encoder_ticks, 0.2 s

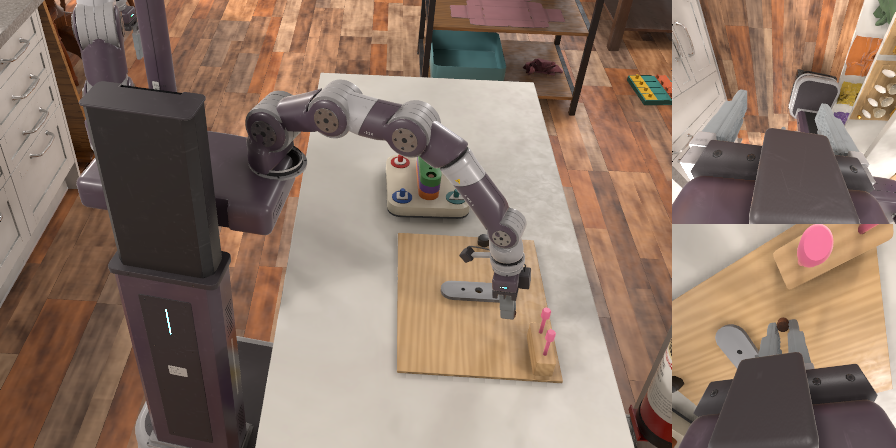R joints 103 64 14 58 2 34 -8, -64 -734 58, -2 -17 -98, -99 11 0, 15. L joints 24 15 22 87 0 56 -24, 434 353 288, 0 0 -100, 0 -100 0, 94. Torso joints 734. Base. Camera -1220 -593 1219, 75 16 -64, 22 -98 1
3222,2772,2205,2710,2071,2438,1952,15,2319,2224,2300,3034,2048,2682,1777,94,734,0,0,2048

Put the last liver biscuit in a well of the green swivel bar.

3159,2663,2266,2832,2055,2369,2027,13,2318,2223,2300,3035,2048,2683,1777,94,734,0,0,2048
